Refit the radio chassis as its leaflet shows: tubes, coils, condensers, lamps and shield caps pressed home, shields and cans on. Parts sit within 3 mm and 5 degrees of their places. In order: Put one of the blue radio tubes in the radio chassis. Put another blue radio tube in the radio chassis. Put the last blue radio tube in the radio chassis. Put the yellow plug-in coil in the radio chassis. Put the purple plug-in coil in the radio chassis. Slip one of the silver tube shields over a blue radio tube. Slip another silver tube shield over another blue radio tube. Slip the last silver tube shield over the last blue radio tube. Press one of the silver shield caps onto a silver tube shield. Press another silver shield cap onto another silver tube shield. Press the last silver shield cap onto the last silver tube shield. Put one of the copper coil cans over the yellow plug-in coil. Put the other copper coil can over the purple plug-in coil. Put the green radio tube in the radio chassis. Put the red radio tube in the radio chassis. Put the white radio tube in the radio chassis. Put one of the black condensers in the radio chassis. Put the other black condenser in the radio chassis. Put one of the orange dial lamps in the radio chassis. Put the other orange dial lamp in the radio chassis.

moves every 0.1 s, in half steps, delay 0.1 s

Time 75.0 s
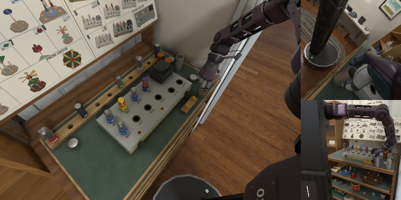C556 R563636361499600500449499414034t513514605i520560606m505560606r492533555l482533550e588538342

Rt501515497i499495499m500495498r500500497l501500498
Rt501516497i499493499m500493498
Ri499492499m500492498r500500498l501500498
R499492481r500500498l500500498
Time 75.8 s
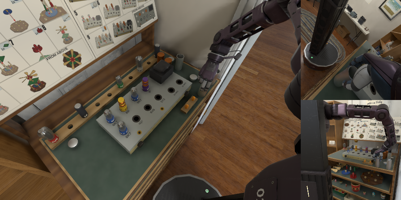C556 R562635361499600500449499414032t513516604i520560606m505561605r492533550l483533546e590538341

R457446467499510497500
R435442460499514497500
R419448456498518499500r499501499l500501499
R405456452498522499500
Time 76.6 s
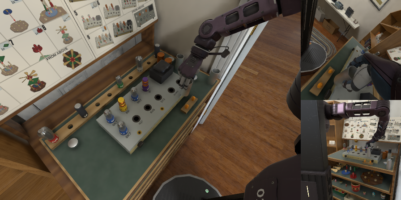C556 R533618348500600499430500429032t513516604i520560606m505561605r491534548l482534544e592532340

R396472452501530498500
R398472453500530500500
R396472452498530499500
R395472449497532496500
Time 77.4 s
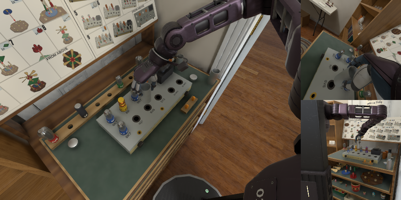C556 R491607331500600500407500463032t513516604i520560606m505561605r492535547l482535543e568539348

R397490450500524500500e421518507
R402494453500520500500
R409498459500516500500
R429504468500512500500
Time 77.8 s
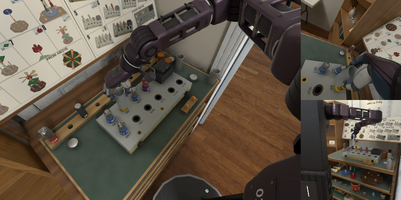C556 R470604324500600500402500478032t513516604i520560606m505561605r492535547l482535543e548544348

R449506477500508500500
R472506485
R490504490500502500500
hold
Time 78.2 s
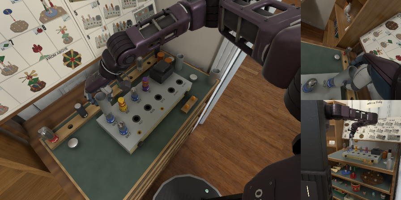C556 R460605321500600499401500483032t513516604i520560606m505561605r492535547l482535543e541546347

hold
hold
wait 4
R500506491
R501508489
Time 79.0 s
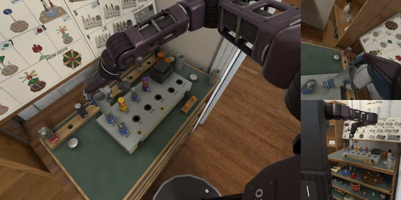C556 R460605321500600500401500483032t513516604i520560606m505561605r492535547l482535543e541546347

R501508489498500499500
R500508491
R501516494
R502528492t500515497r500501500l500501500
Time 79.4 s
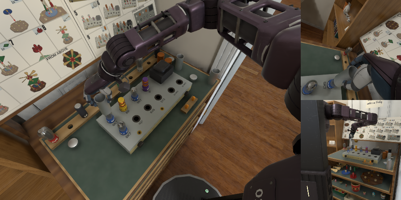C556 R460606320500600499401499484032t513516604i520560606m505561605r492535547l482535543e541547347

R502542492
R502554492
R502560492
R502558492
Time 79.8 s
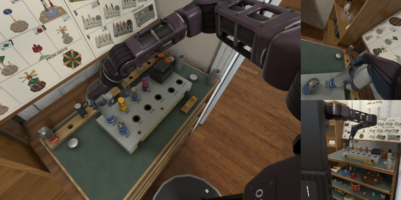C556 R460615320500600499401500484032t512516604i520560606m505561605r492536547l481535543e539551346

R504548493
R504536493
R505522491
hold
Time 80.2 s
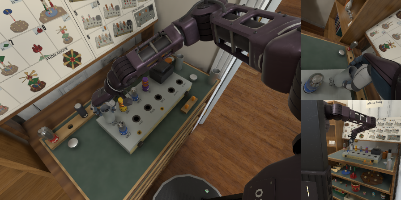C556 R460623320500600499401500484032t512516604i520560606m505561605r492536547l481535543e539554345

R502502492
hold
R502502492
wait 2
R505504491
hold
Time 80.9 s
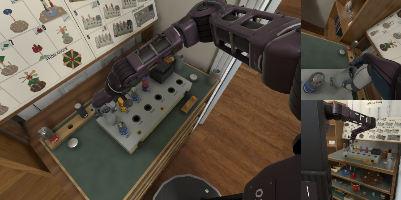C556 R460624320500600499401499484032t512516604i520560606m505561605r492536547l481535543e539554345

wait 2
Rt501508499i500496499m500496499
Rt500501500i500499500m500499500
R502504492t500498500i500502500m500502500
Rt500496500i500505500m500504500
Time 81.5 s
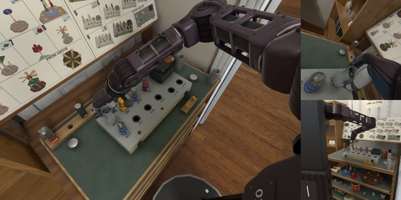C556 R460624320500600499401499484034t512515605i520560606m505561606r492536547l481535543e539554345

Rt500492500i500511500m500510500r500500501l500500501
Rm500508500r500499504l501498504
Rt500496500i500505500r500499503l500499503
Rr500499505l500498504
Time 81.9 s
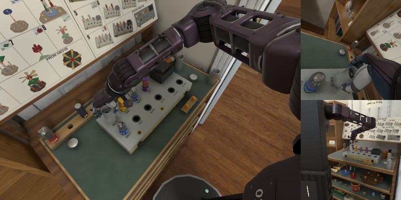C556 R460624320500600499401499484050t512508605i520571606m505570606r492535550l482534545e539554345

Rt501501500r500499504l500499503
Rr500499504
R504492493r500500502
R504472493r500500501l501500501
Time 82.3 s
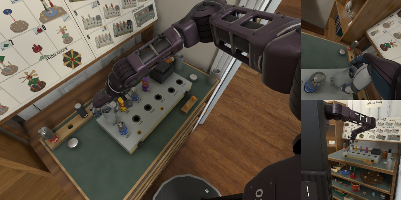C556 R460624320500600499401499484051t513508605i520571606m505571606r492534555l482533549e539554345

R511452504501504498500
R527440522501512498500
R548448545500520500500l500500501
R564464562498528499500
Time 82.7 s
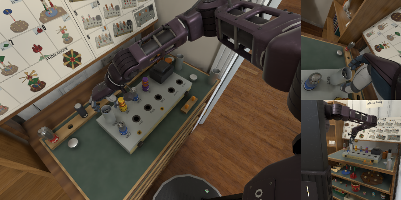C556 R463613324499600499401499489050t513508605i520571606m505571606r492534555l482533549e547548347

R572482572499534497500
R574494573499538497500
R568502567501538498500
R564508562501538498500
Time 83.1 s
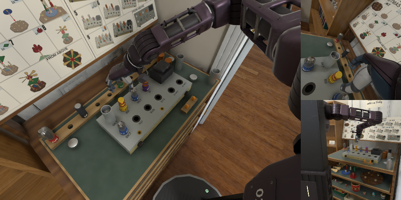C556 R478609340499600499401499514050t513508605i520571606m505571606r492534555l482533550e563542348

R563512560499540497500
R563516560499540497500
R560516556501538498500
R557518554502538496500
